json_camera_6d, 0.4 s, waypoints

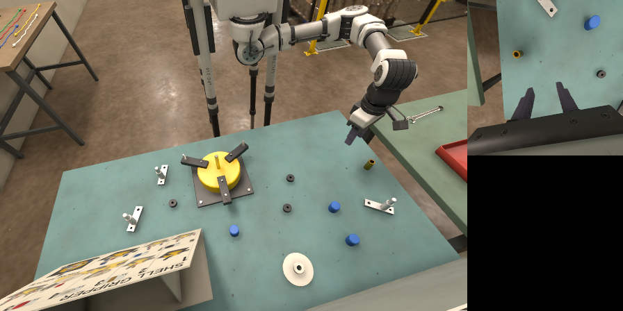R 385 -59 672, 5 59 81, -81 49 -31, 44. Base. Camera 679, -5 -59 -81
{"arm": {"position": [0.385, -0.059, 0.672], "rotation": [0.578, 0.645, -0.500, -0.815, 0.492, -0.307], "gripper": 0.044}, "base": [0.000, 0.000, 0.000]}

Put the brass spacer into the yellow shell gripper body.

{"arm": {"position": [0.490, 0.003, 0.717], "rotation": [0.612, 0.620, -0.491, -0.789, 0.521, -0.326], "gripper": 0.044}, "base": [0.000, 0.000, 0.000]}
